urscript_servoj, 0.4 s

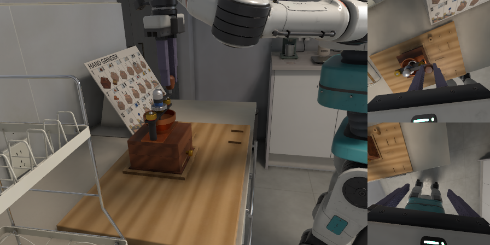R joints 128 13 -85 98 -51 97 -90, 305 6 347, 0 0 -100, 0 -100 0, 128. L joints 97 66 -78 93 94 -109 -144, 453 402 228, 0 1 -100, 14 -99 -1, 28. Torso joints 392. Base. Camera -36 998 415, 56 -74 -38, -81 -58 -5
servoj([2.2413, 0.2219, -1.4787, 1.7187, -0.8831, 1.6872, -1.5711]) # right
rq_move(0) # right
servoj([1.6990, 1.1460, -1.3568, 1.6144, 1.6361, -1.9028, -2.5120]) # left
rq_move(200) # left
set_torso([0.392])
set_base([0.000, 0.000, 0.0000])

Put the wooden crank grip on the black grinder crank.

servoj([1.6740, 1.1593, -1.3617, 1.6313, 1.6280, -1.8751, -2.5118]) # left
rq_move(219) # left
